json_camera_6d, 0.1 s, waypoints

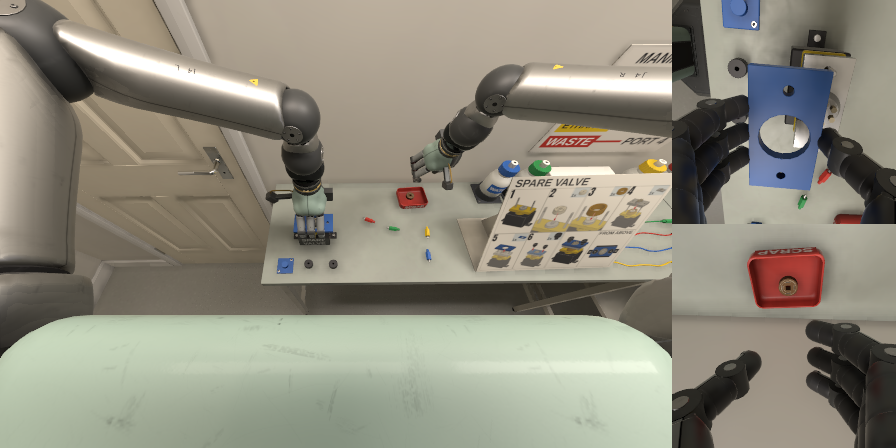R 275 -160 678, 3 15 99, -99 11 1, 35, tips 0 -27 145, 23 25 146, 0 26 147, -23 25 146. L -61 -6 606, 0 52 85, -1 -85 52, 50, tips 0 35 144, 23 -33 147, 0 -33 147, -23 -33 146. Base. Head 0 60. Camera 678, 0 -50 -87
{"right": {"position": [0.275, -0.160, 0.678], "rotation": [0.108, 0.982, -0.153, -0.994, 0.111, 0.011], "gripper": 0.035, "thumb": [0.000, -0.027, 0.145], "index": [0.023, 0.025, 0.146], "middle": [0.000, 0.026, 0.147], "ring": [-0.023, 0.025, 0.146]}, "left": {"position": [-0.061, -0.006, 0.606], "rotation": [-1.000, 0.010, -0.010, -0.014, -0.852, 0.524], "gripper": 0.050, "thumb": [0.000, 0.035, 0.144], "index": [0.023, -0.033, 0.147], "middle": [0.000, -0.033, 0.147], "ring": [-0.023, -0.033, 0.146]}, "base": [0.000, 0.000, 0.000], "head": [0.000, 1.049]}

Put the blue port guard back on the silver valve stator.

{"right": {"position": [0.275, -0.161, 0.678], "rotation": [0.108, 0.982, -0.152, -0.994, 0.111, 0.012], "gripper": 0.035, "thumb": [0.000, -0.027, 0.145], "index": [0.023, 0.025, 0.146], "middle": [0.000, 0.026, 0.147], "ring": [-0.023, 0.025, 0.146]}, "left": {"position": [-0.071, -0.028, 0.635], "rotation": [-1.000, 0.009, -0.011, -0.013, -0.853, 0.522], "gripper": 0.036, "thumb": [0.000, 0.022, 0.142], "index": [0.023, -0.026, 0.146], "middle": [0.000, -0.026, 0.146], "ring": [-0.023, -0.026, 0.146]}, "base": [0.000, 0.001, 0.000], "head": [-0.002, 1.046]}
